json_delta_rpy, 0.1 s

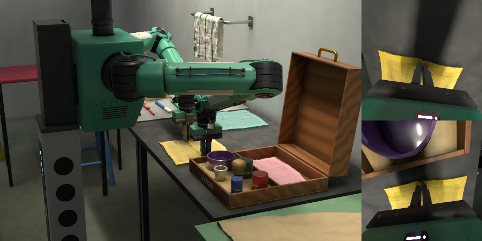R 393 -83 20, 0 3 -100, -100 6 0, 6. L 402 128 19, -1 -4 -100, 100 -4 -1, 6. Base. Camera -321 -1751 732, 33 89 -30, 94 -35 -1

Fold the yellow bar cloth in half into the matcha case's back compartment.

{"right": {"position": {"x": 0.3, "y": -0.2, "z": 13.7}, "grip": 0.07}, "left": {"position": {"x": 0.2, "y": -0.2, "z": 13.3}, "rotation": {"roll": 0.1, "pitch": 0.1, "yaw": -0.4}, "grip": 0.01}}
